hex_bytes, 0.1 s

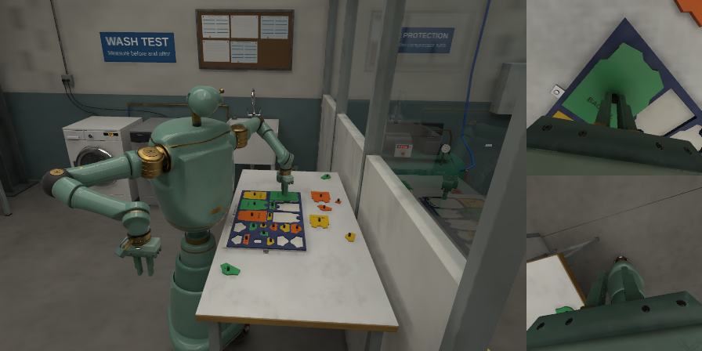R -379 703 854, 0 100 0, -100 0 10, 26. L 128 796 1643, 0 100 0, 45 0 -89, 11. Base. Camera 827, 0 39 92, 100 -1 0

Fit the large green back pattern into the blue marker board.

800800800800800800C3C7FF7F88297E4801802FFF800800800
